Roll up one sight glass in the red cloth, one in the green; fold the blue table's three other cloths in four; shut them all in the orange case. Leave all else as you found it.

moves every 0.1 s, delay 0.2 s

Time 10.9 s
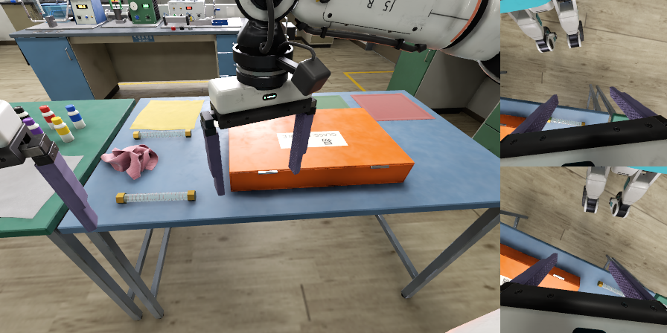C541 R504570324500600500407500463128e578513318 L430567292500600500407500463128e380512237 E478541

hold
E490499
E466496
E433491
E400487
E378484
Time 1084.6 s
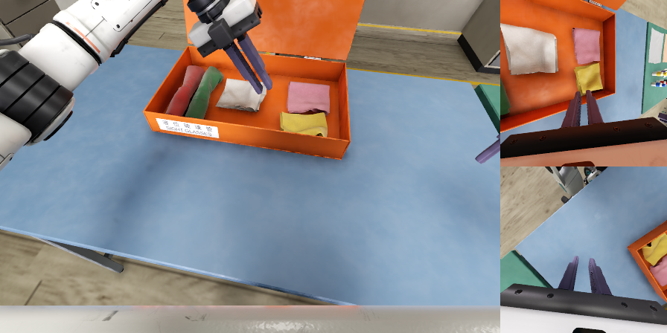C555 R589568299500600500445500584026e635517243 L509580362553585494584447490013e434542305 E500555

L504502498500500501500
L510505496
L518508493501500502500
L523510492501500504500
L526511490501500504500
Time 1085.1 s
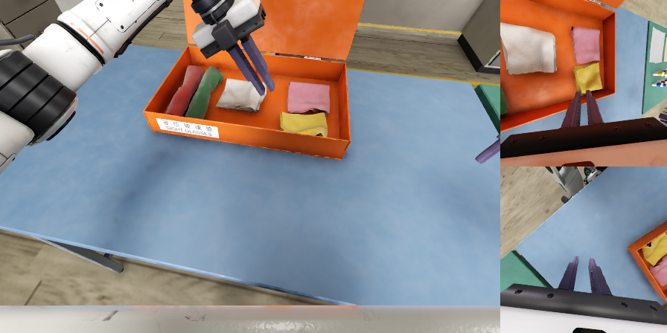C555 R589568299500600500445500584026e635517243 L512582360552585494585448490013e436543305 E500555

L526512490501500504500
L525512491501500504500
L523511492500500503500
L520510492500500503500
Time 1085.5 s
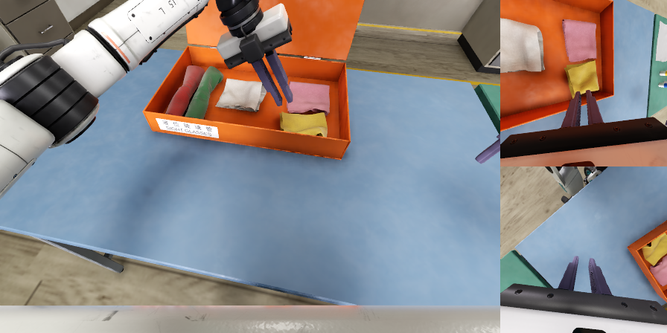C555 R589568299500600500445500584026e635517243 L522586357547588495588453489013e442543305 E500555

L517509493500500503500
L516509494501500503500
L516510494501500503500
L516510494
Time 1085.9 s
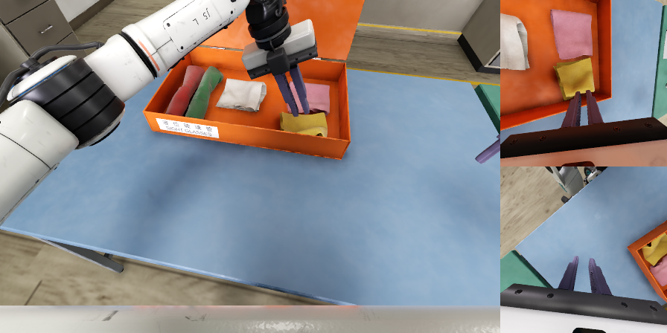C555 R589568299500600500445500584026e635517243 L532591353542591495590458489013e452543304 E500555

L515509494500500502500
L513510495500500503500
L511510497
L507510498
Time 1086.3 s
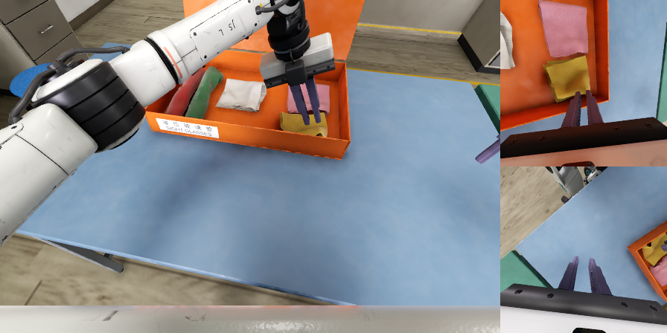C555 R589568299500600500445500584026e635517243 L538595350539592495591461489013e457543303 E500555

L503511499
L503511499
L503511499
L503510500
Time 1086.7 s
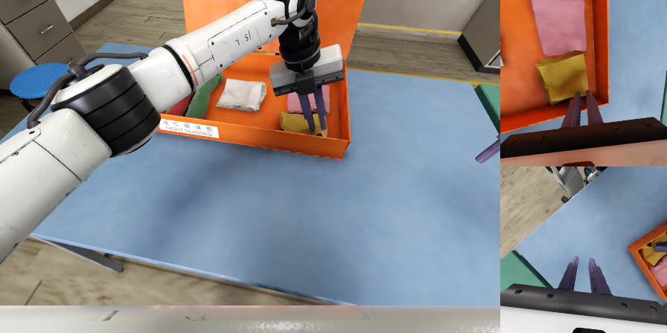C555 R589568299500600500445500584026e635517243 L541599349537593495592463489013e461544302 E500555

L502510500
L502510500
L502510500
L501509500
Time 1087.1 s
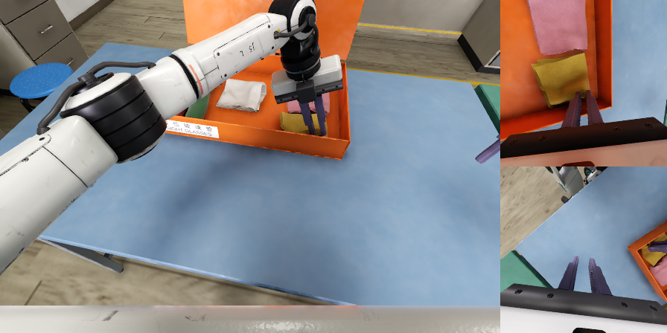C555 R589568299500600500445500584026e635517243 L542604349537593495592462489013e463546301 E500555

L501508500
L501506500
L501504500
hold
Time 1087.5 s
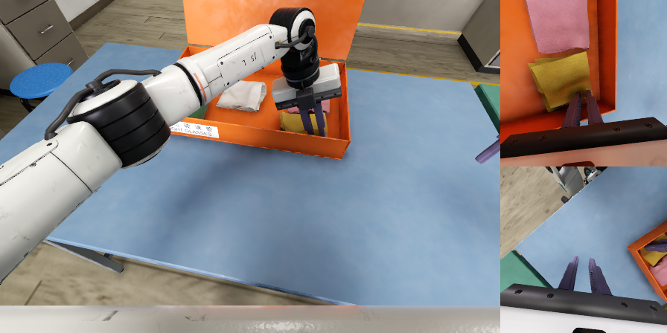C555 R589568299500600500445500584026e635517243 L543608349537593495592462489013e463548300 E500555

L500501500
hold
hold
hold
hold
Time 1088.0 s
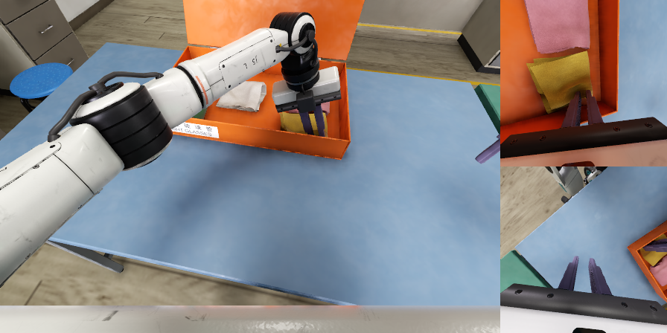C555 R589568299500600500445500584026e635517243 L543609349537593495592462489013e464548300 E500555

hold
L500501500
L500503500
L500504500
L500504499
L500504500
L500503500
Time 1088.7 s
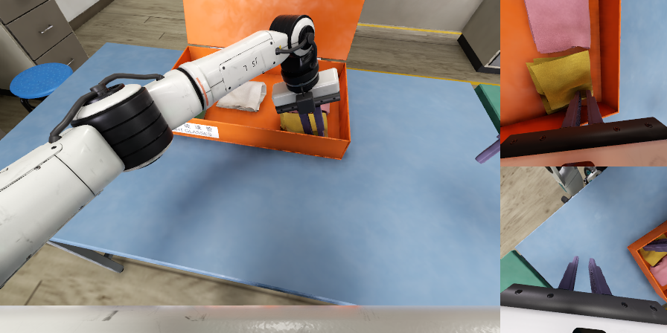C555 R589568299500600500445500584026e635517243 L543610349537593495592462489013e464548300 E500555

L500503500
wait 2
L500499500
L500497500
L500493500
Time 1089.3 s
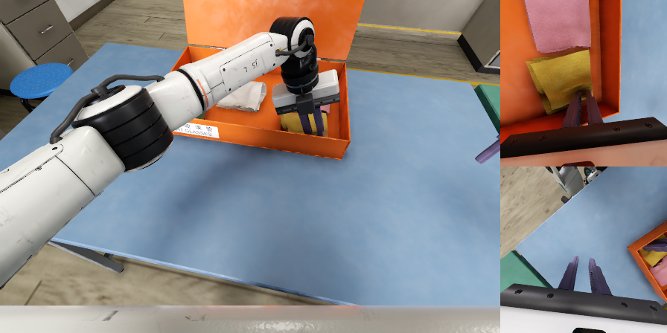C555 R589568299500600500445500584026e635517243 L543610349537593496592462489013e464549300 E500555

L500488500
L500486500
L500486500500499501500
L498485501
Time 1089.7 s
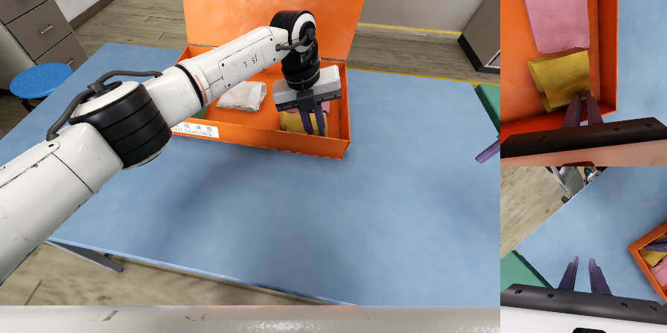C555 R589568299500600500445500584026e635517243 L543607349537593495592462489013e463547301 E500555

L497484501500500499500
L494481502
L491479503500500498500
L489478503500500497500
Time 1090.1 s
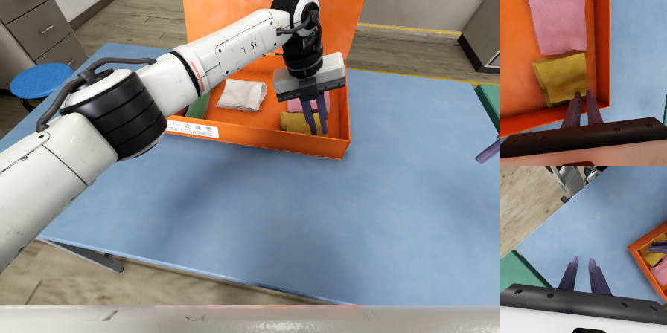C555 R589568299500600500445500584026e635517243 L542600349538593496592462489013e461544302 E500555

L485479504499500497500
L481480505499500496500
L479482506499500495500
L477483506499500495500
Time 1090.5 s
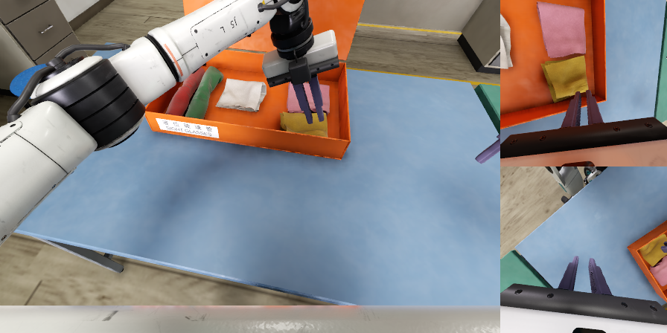C555 R589568299500600500445500584026e635517243 L537592351541591496591459490013e455542304 E500555

L477483505499501496500
L482486504499500497500
L488490504500500497500
L493495502
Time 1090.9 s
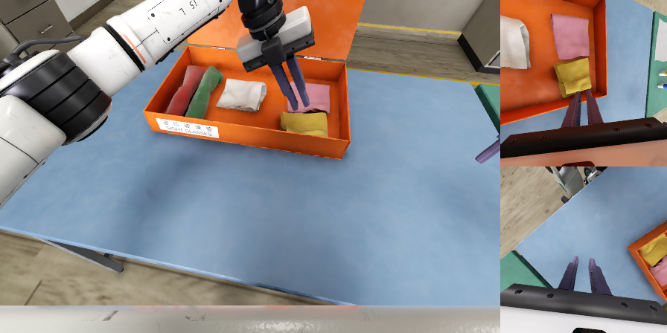C555 R589568299500600500445500584026e635517243 L528584353547588495588453490013e445542305 E500555

hold
hold
hold
R500500503500501501500 L499498500501501500500
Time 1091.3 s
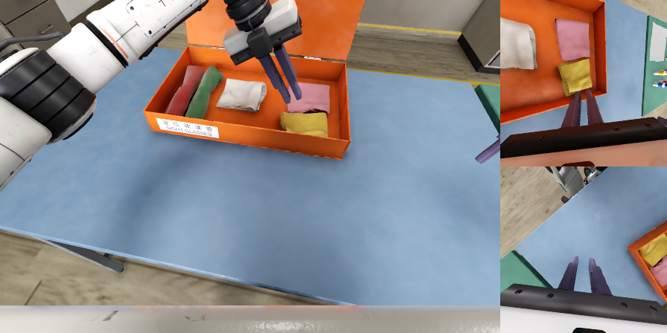C555 R589568299500600500445500584026e635517243 L524581354549587495586451490013e441541305 E500555

R501499507500503503503 L497496499502502501500
R502499513501505506500 L495493499504504502500
R503499519502507509504 L493490499505507503503
R503498524502509512500 L491486499507509504500
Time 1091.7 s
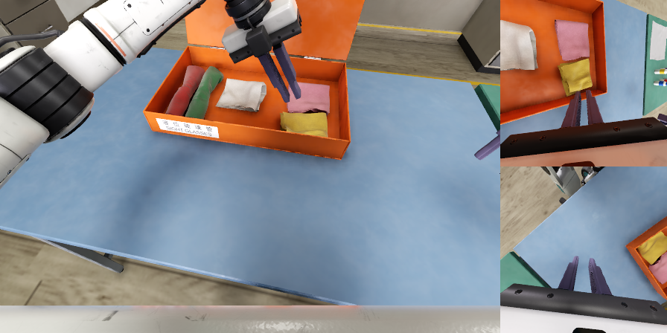C555 R590567303496600500449497586026e635517243 L523579354548588496587452485013e440541305 E500555

R503497528502510513500 L490484498508510504500
R504497529502510513500 L489483498509510504500
R504497529502511513503 L489483498509510505500
R504497529502511513500 L489484498509510505500
